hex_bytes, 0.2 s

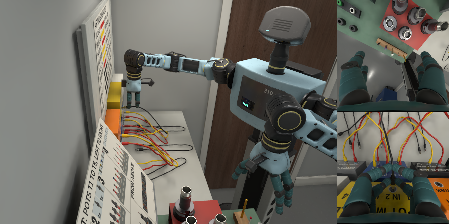R -134 553 1018, -4 100 -1, 16 0 -99, 0, tips 19 -8 129, 19 5 128, -19 11 130, -19 -11 130. L 258 471 459, 0 100 0, -60 0 80, 112, tips 19 66 131, 19 -66 131, -19 -66 131, -19 66 131. Base. Camera 1646, 3 49 87, 100 -5 0

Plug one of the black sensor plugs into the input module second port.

81B7EB7F3800800800FFF8008008008008008008008008008008008008018067FF800800800000800800800800800800800800800800800800800800800
